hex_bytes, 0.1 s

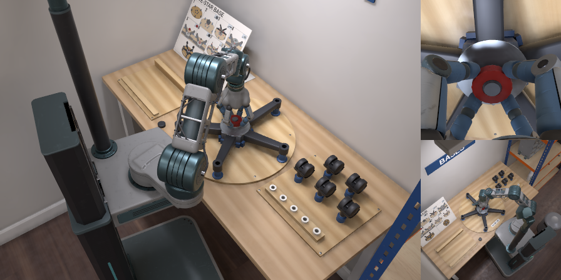R 78 1041 1084, 1 100 -1, 86 -1 -51, 47, tips 0 -33 157, 34 0 157, 0 33 157, -31 0 157. Base. Camera 1130, -1 73 68, 100 1 0

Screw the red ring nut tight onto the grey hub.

8007FC8018037F7AA5CCF800800800800800800800800800800800800800800800
